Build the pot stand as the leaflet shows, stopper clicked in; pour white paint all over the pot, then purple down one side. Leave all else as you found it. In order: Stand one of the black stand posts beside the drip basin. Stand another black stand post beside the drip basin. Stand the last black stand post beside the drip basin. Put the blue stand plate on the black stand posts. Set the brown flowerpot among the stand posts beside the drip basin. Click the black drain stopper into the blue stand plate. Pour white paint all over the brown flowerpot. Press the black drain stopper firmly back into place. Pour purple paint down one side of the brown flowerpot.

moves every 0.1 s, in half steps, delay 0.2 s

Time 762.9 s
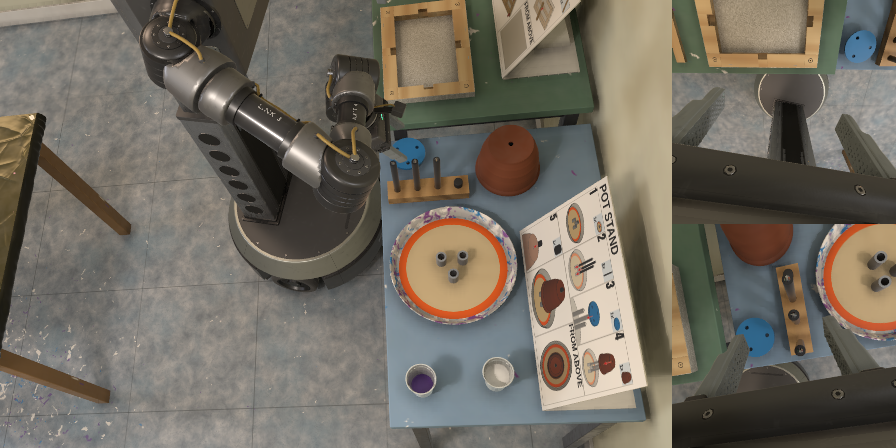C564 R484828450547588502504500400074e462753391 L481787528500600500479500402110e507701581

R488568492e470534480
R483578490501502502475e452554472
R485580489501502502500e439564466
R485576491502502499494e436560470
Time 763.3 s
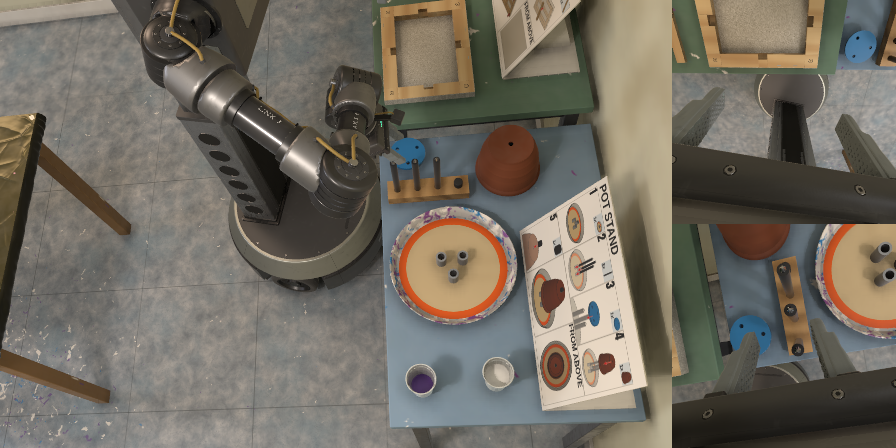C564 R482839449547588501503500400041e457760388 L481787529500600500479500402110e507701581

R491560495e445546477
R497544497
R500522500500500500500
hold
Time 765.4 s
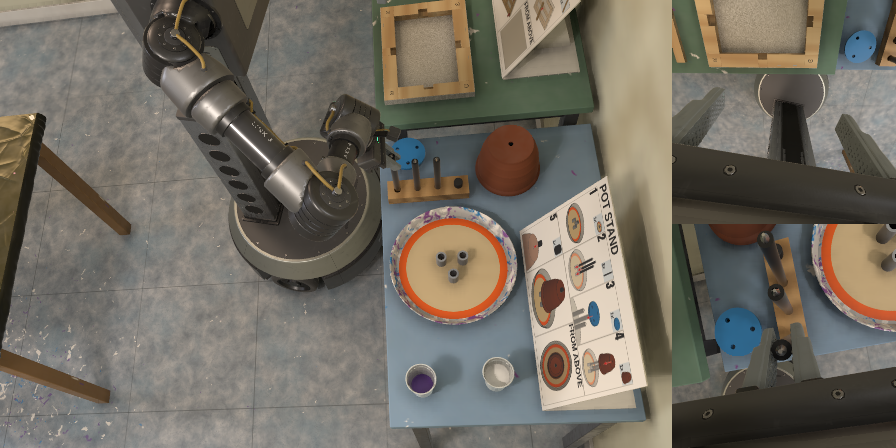C564 R480843447547588501501501400015e453762385 L481787529500600500479500402110e507701581

R537492425500514500500
R543502409500518500500
R545504404500518500500e444478447
R547502403500520500500e451478453
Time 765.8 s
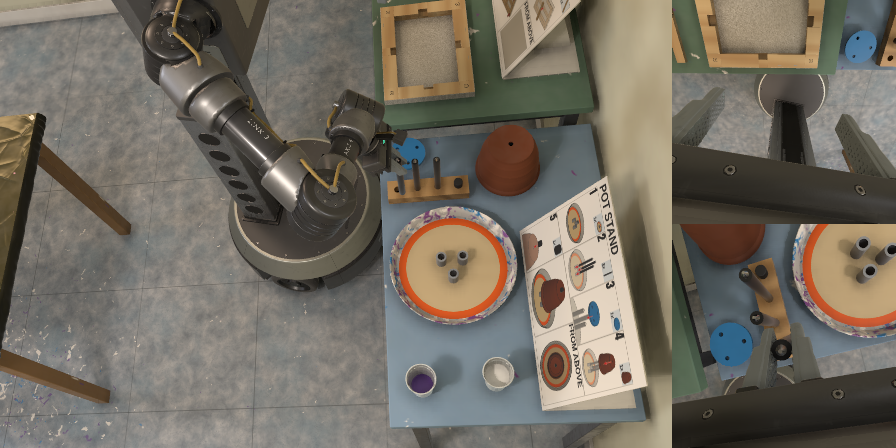C564 R485839436546588497493500400015e446758376 L481787529500600500479500402110e507701581

R547500403501520497500e455478464
R546500406499518498500
R545502404499518498500
R545502404500520500500
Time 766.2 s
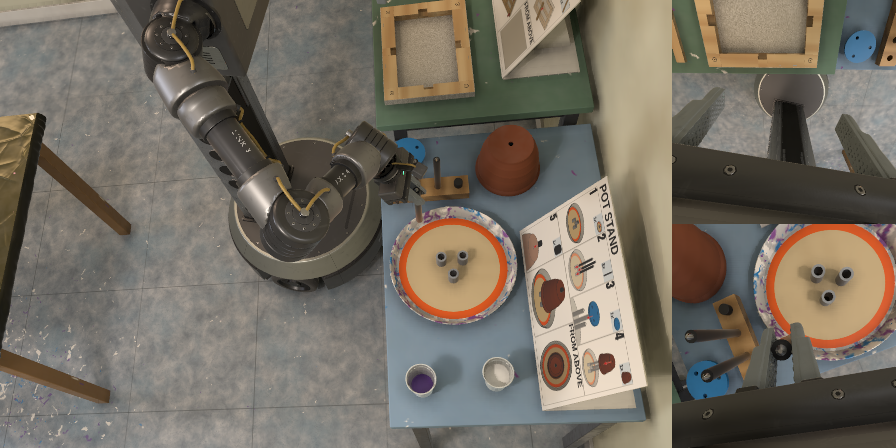C564 R495840416546588490479500402015e438753368 L481787529500600500479500402110e507701581

R543502403500520500500
R543502414500518500500
R537504425500514500500
R525514449499510498500
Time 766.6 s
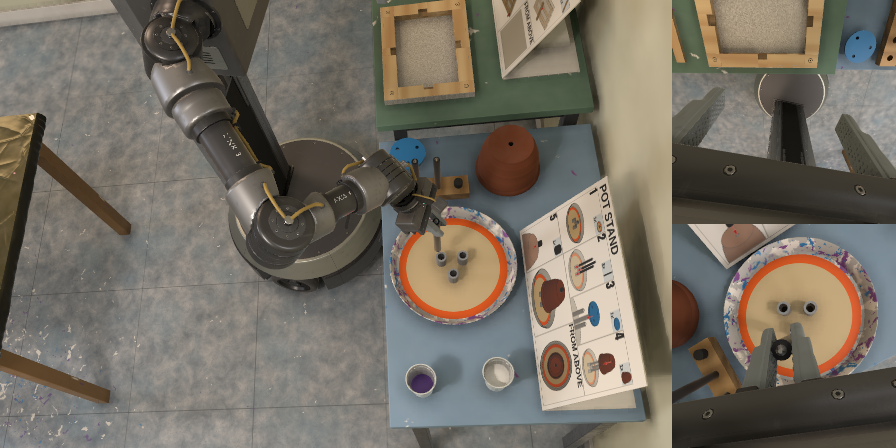C564 R504841397544588485467500406015e434751366 L481787528500600500479500402110e507701581

R512522471499506498500
R503520490
R501506497
hold
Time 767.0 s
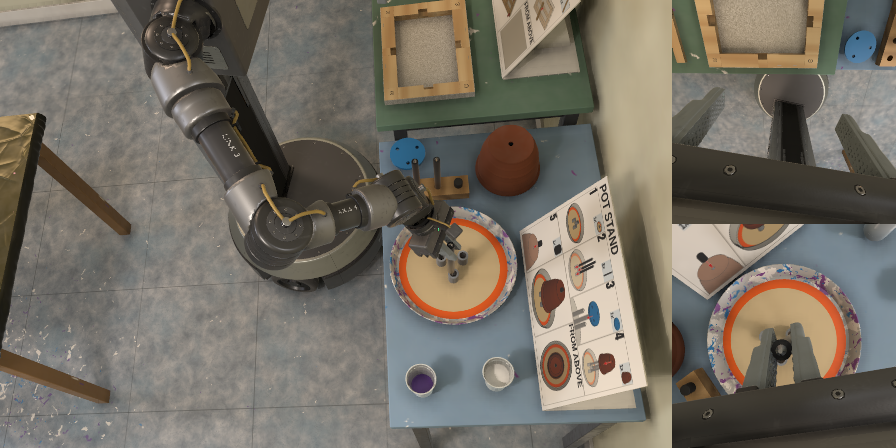C564 R509844387543588482461500408015e434753366 L481787528500600500479500402110e507701581

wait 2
R500500500
R500504500
R499508503
R499512503
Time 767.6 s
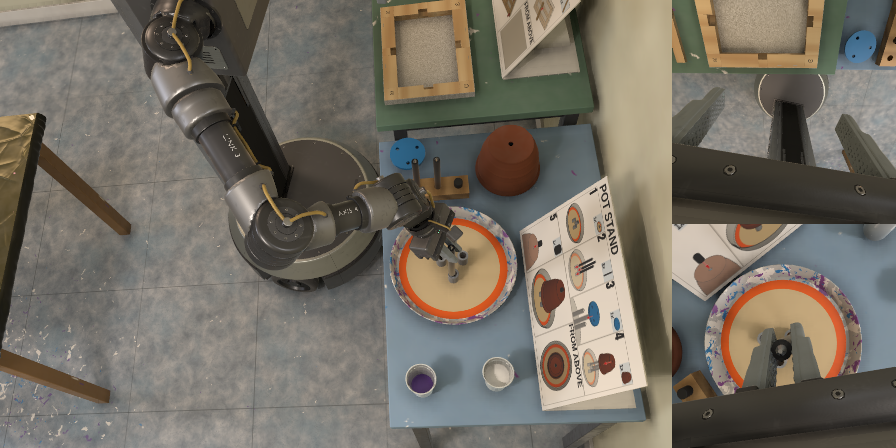C564 R509844387544588482461500408015e434753366 L481787528500600500479500402110e507701581

R499512503
R500512500
R500500500
hold
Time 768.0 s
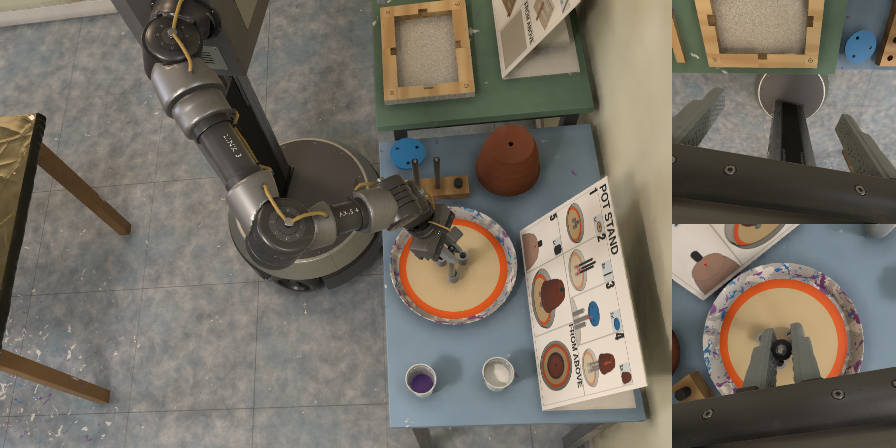C564 R509846388544588481461500408015e434754367 L481787529500600500479500402110e507701581

hold
hold
hold
hold
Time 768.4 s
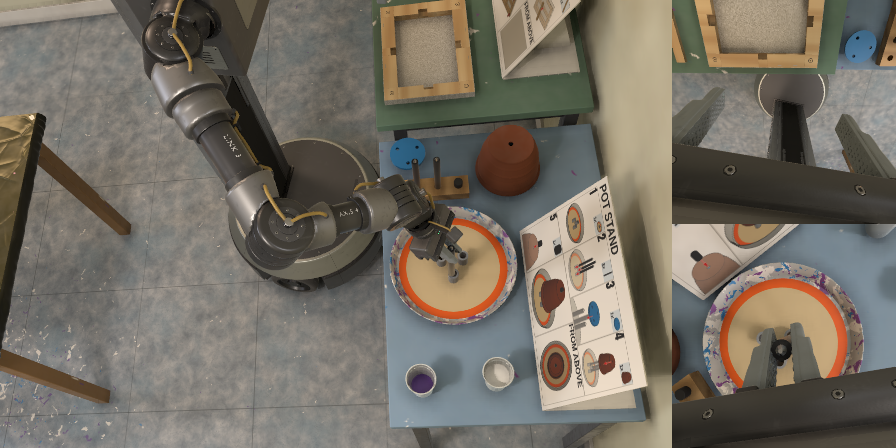C564 R509846388543588482461500408015e434754367 L481787528500600500479500402110e507701581

R501492502498500501500
R501488502
R501488502
hold
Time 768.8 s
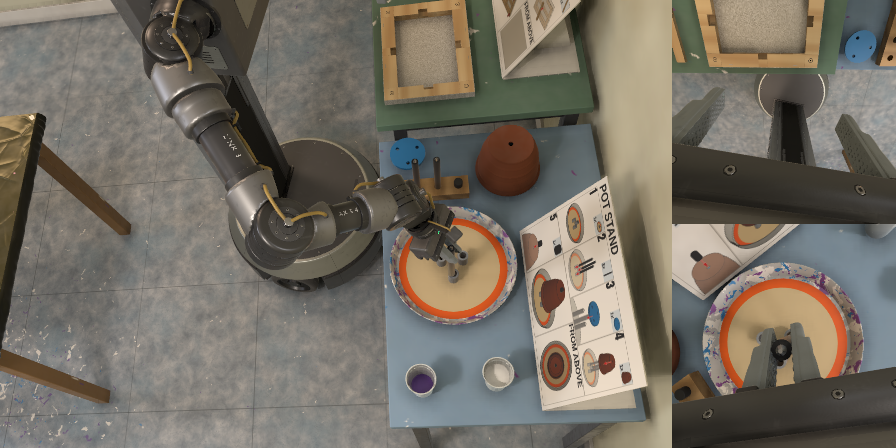C564 R509845388543588481461500408015e435753367 L481787528500600500479500402110e507701581

hold
hold
hold
R503502501
